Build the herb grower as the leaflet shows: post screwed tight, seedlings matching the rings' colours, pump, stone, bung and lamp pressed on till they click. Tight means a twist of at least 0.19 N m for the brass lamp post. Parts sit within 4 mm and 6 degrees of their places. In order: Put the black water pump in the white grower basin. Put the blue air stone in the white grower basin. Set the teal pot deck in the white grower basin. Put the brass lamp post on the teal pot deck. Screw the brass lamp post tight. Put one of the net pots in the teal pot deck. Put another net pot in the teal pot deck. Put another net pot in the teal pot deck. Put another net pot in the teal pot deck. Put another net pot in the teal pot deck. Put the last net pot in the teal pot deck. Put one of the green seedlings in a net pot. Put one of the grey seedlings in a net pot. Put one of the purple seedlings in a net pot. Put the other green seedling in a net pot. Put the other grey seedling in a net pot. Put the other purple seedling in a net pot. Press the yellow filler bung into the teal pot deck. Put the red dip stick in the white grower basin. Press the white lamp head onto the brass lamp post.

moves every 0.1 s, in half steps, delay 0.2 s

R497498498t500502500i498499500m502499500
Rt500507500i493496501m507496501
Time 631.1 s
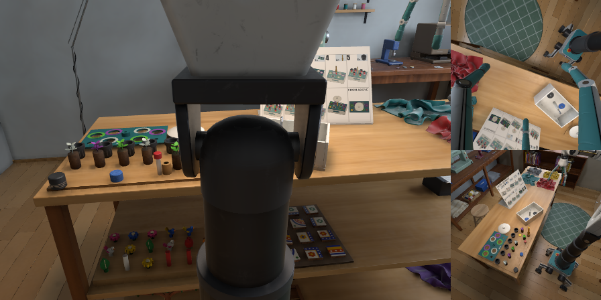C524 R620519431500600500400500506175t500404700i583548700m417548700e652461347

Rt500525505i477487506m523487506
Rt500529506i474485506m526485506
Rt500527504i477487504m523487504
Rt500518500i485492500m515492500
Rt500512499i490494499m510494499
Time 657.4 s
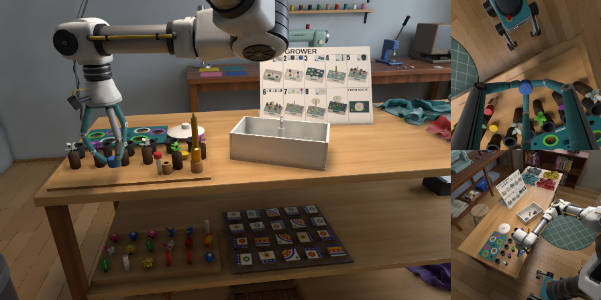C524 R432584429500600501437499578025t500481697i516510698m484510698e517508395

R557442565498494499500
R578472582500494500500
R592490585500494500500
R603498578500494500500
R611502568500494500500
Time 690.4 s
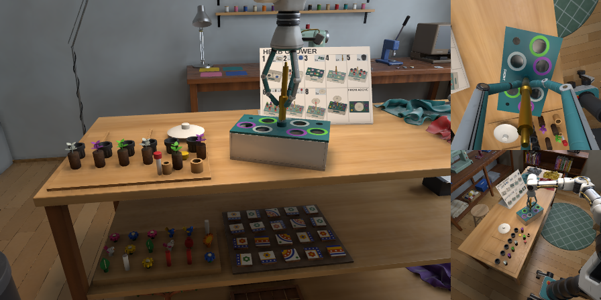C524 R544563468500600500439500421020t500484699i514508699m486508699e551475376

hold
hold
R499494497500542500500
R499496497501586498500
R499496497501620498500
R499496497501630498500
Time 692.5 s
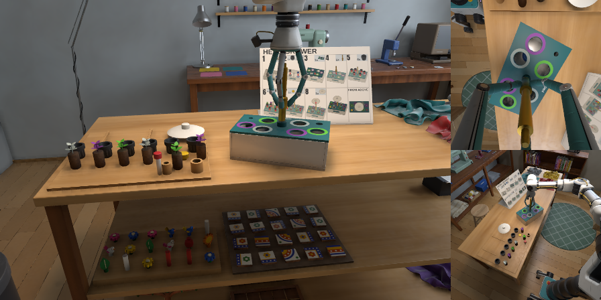C524 R544563468500600499548501588020t500484699i515507699m487508699e550478376

R499496497501632498500i478491492
R499496497501632498500
R499496497500632500500
R499496497500632500500e497504501
R499496497500632500500
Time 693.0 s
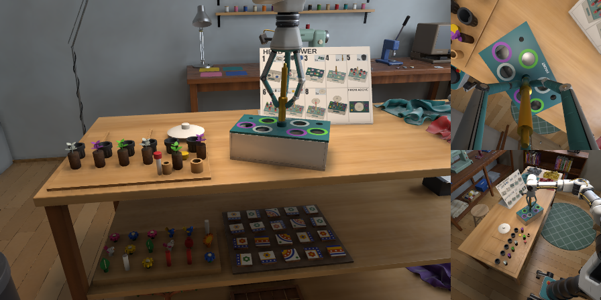C524 R544563468500600499599500510020t500483699i514507699m486507699e550478376

R499496497501632498500
R499496497501626498500
R499496497501590498500i481490492m520488491
R498496499500548500500
hold
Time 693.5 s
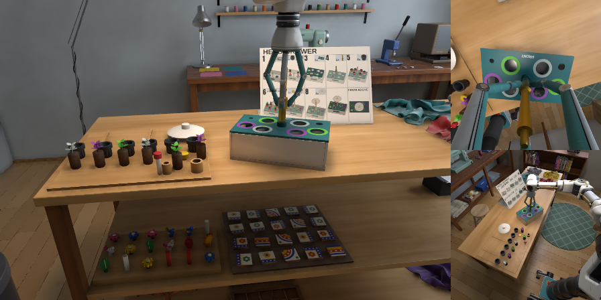C524 R544563468500600500566500425020t500483699i513508699m485507699e550479376

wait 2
Rt500512496i486492494m516491493
Rt500504499i495497498m506497498
Rt500499500i501500500m499500500
Rt500499500i501501500m499500500
Rt500498500i502501500m499501500
Rt500498500i502501500m499501500
Rt500497500i502501500m499501500
Rt500499500
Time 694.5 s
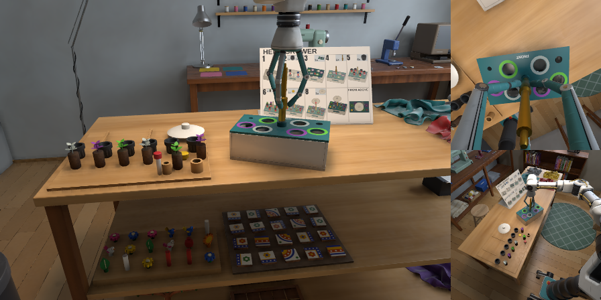C524 R544563468499600499556500417025t500481699i515509699m482508699e550480376

R496496495500492500500
R496496495500454500500t500499500i502501500m499501500
R498496496500410500500i503501500m499502500e499494502
R498498496502376501500
R498496499502362501500
R497498498500358500500
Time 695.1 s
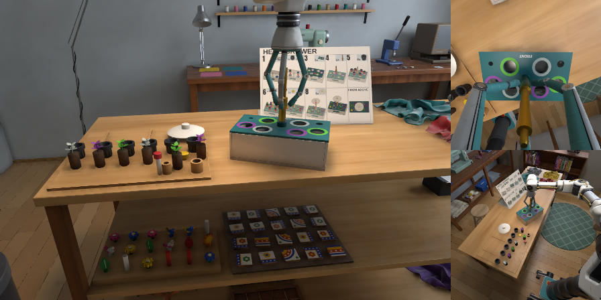C524 R544563468500600499573500431031t500478699i518511699m480510699e550480376

R498496496500358500500
R498498496500358500500e498496503
R498496496500358500500
R498496496500358500500
R497496498500358500500
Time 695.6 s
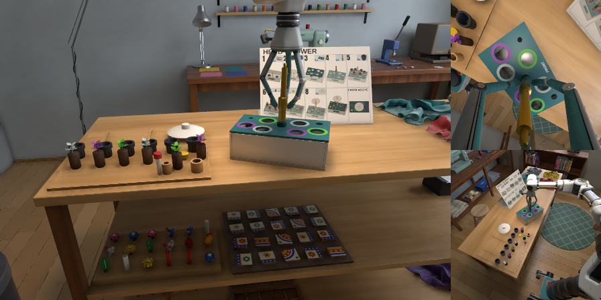C524 R544563468500600499596500526032t500478699i519511699m480511699e550479376

R498498496500360500500
R498498496500360500500e499496502
R499496497500358500500
R498496499500358500500
R498496499500358500500
